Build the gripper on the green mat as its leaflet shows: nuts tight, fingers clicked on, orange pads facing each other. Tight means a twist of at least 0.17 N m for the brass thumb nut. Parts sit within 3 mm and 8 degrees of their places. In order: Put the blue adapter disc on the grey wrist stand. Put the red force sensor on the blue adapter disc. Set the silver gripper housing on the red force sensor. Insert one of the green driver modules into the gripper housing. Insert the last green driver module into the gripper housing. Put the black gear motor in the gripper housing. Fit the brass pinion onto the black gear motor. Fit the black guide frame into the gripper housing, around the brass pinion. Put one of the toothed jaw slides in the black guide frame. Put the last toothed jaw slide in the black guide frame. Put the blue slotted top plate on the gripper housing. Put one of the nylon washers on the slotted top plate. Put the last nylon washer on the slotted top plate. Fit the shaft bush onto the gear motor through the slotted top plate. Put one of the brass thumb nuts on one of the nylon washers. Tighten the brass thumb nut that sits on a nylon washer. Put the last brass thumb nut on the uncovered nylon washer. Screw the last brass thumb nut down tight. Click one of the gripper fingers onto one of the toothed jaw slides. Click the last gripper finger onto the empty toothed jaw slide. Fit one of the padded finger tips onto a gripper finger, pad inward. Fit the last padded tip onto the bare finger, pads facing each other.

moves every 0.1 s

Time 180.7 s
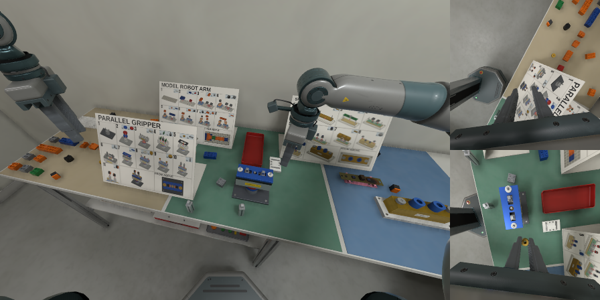C546 R552609343501600500547499588018e632545315 L390580345500600500458500591037e342534277 E500546

R421497492500475501500
R438509494500481501500
R456521495500487501500
R476526496500493501500
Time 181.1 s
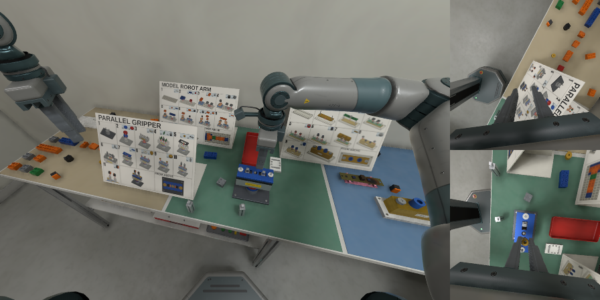C546 R529612341501600500524500597018e614546329 L390580344500600500458500591037e342534277 E500546

R490524497
R497516498
hold
hold
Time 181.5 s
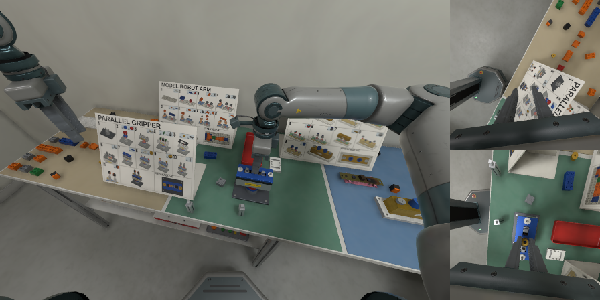C546 R527617341500600500523500597018e611550330 L390580344500600500458500591037e342534277 E500546

hold
hold
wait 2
R502499499
R503500499
